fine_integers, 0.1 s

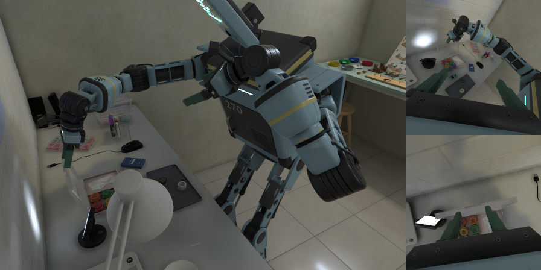R 724 -237 193, 32 -5 -95, -16 -99 0, 54. L 400 93 480, 26 -81 -52, -86 -44 25, 110. Base. Camera 845 686 763, -53 -68 -50, -79 61 1
72424,-23670,19302,30627,-2393,5144,5352,40007,9324,47987,20119,-10496,9043,11000,0,0,0

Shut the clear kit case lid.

72640,-23734,18915,30605,-2399,5155,5352,40027,9332,47969,20118,-10494,9039,11000,-9,21,1
